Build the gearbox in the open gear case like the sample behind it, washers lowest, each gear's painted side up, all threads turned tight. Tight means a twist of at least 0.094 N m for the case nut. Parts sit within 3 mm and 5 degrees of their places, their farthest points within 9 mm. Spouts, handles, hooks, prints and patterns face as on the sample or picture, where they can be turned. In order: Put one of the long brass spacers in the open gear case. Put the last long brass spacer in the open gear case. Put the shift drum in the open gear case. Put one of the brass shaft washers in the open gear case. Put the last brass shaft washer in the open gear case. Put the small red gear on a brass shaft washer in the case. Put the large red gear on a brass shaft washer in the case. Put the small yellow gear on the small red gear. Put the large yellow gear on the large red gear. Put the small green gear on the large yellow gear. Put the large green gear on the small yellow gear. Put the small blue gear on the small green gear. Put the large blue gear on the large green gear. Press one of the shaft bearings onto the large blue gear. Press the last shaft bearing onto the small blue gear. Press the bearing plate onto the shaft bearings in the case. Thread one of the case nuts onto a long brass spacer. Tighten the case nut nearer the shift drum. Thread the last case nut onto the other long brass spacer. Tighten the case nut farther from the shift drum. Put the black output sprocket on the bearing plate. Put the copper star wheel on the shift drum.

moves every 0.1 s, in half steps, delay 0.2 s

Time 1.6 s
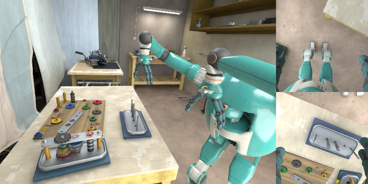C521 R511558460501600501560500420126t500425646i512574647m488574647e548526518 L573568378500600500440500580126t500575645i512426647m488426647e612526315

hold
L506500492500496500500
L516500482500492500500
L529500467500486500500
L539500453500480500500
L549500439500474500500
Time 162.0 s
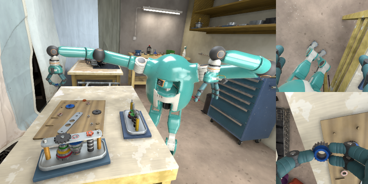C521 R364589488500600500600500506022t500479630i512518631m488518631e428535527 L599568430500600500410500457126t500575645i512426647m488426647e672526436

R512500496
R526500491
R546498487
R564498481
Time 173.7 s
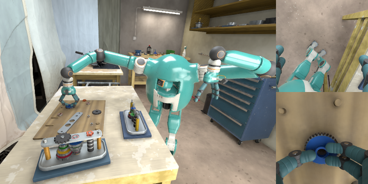C521 R391619473500600500599500516013t500481630i512513631m488511631e428536533 L599568430500600500410500457126t500575645i512426647m488426647e672526436

R502494500t500509495i500492496m500495496
R502482500m500494496
R512466496
R528454491t500509495i500490495m500493496
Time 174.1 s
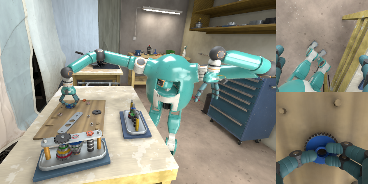C521 R391619473500600500599500516012t500484629i512514631m488512631e428536533 L599568430500600500410500457126t500575645i512426647m488426647e672526436

R554450483i500491495
R579458476t500510494i500490494m500492495
R593466468t500511493i500489493
R599474466t500512493i500488493m500491494
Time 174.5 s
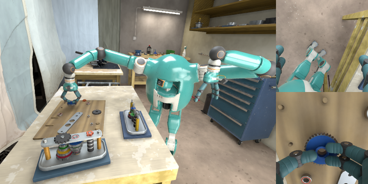C521 R399609470500600500599500516012t500484629i512514631m488512631e429532536 L599568430500600500410500457126t500575645i512426647m488426647e672526436

R603476466
R605478466
R601476466
R603476466
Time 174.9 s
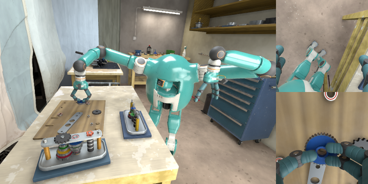C521 R420604463499600500599501516012t500484630i512514631m488512630e429531535 L599568430500600500410500457126t500575645i512426647m488426647e672526436

R603478466
R603478466e499510450
R601476466
R603476466
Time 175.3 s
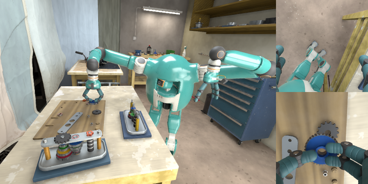C521 R442599455499600500599501516012t500484630i512514631m488512630e429534527 L599568430500600500410500457126t500575645i512426647m488426647e672526436

R603478466500498498500
R603478464
R603478466
R603476466
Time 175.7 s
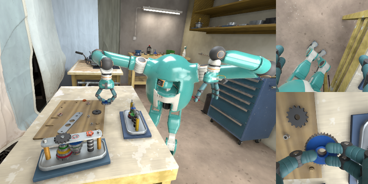C521 R464594448500600500599500517012t500484630i512514631m488512630e430537512 L599568430500600500410500457126t500575645i512426647m488426647e672526436

R601476466e532506413
R601478466e540498413
R595484470
R585496472
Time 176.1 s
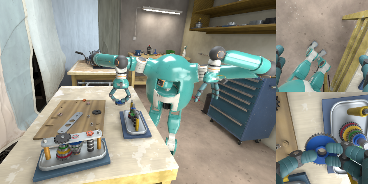C521 R486590440500600500599500517012t500484630i512514631m488512630e437539492 L599568430500600500410500457126t500575645i512426647m488426647e672525436

R562510479
R536522489
R514520494
R504510498
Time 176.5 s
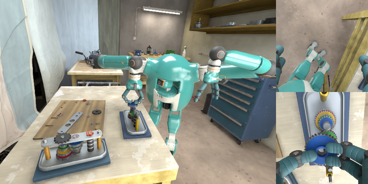C521 R502590435500600500599500517012t500484630i512514631m488512630e444541481 L599569430500600500410500457126t500575645i512426647m488426647e672525436

hold
R500500500
hold
R500502500502502502500t500511494i500487492e502510492 Le498512496
R500506498508508504500
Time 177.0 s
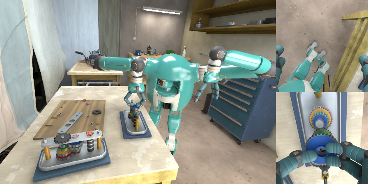C521 R503592434500600500599500517012t500484630i512514631m488512630e444542480 L599568430500600500410500457126t500575645i512426647m488426647e672525436

R502508498510508504500
R502506496
R500516500
R500518502
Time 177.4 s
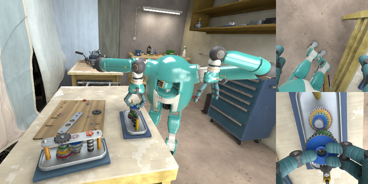C521 R503594434498600505599502513012t500483630i512513631m488512630e446544477 L599568430500600500410500457126t500575645i512426647m488426647e672527436

R500520502
R500524500
R500522500
R500518500
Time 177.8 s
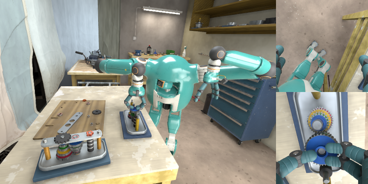C521 R503598434498600505599502513012t500483630i512513631m488511630e446547477 L599568430500600500410500457126t500575645i512426647m488426647e672527436

R498510500
hold
hold
hold
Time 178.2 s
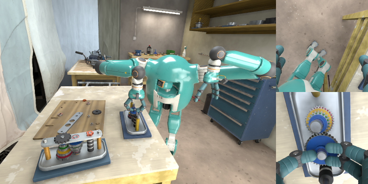C521 R503601434498600505599502513012t500483630i512513631m488511630e446548477 L599568430500600500410500457126t500575645i512426647m488426647e672527436

R500502500t500506497i500493496m500496498
Rt500500501i500499500m500499500
Rt500498500i500501500m500502500
R500502500t500497500i500503500m500503500
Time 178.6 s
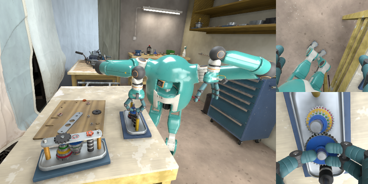C521 R503601434497600505599502513012t500483630i512513631m488512630e446548477 L599568430500600500410500457126t500575645i512426647m488426647e672527436

Rt500495500i500504500m500504500
Rt500492500i500509500m500509500
Rt500495500m500509500
hold
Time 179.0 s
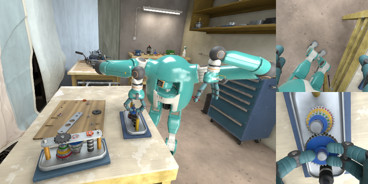C521 R503601434498600505599502513019t500479630i512517631m488515630e446548477 L599568430500600500410500457126t500575645i512426647m488426647e672527436

hold
hold
hold
hold
